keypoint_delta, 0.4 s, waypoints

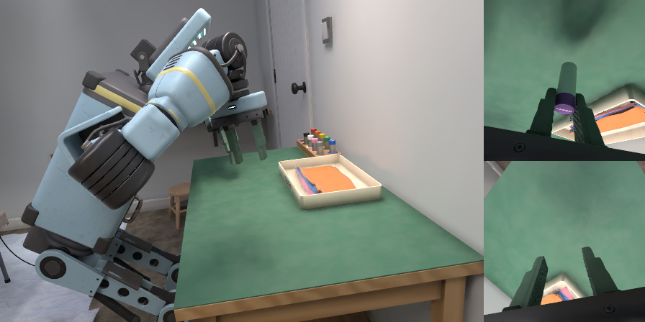R -4 192 704, 15 99 -6, -91 16 38, 45. L -60 270 1112, 22 88 -43, 89 0 46, 22. Base. Camera 1178, -3 27 96, 99 11 0

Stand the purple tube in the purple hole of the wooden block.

R500500500 L527459532509501512523501507 B500500500
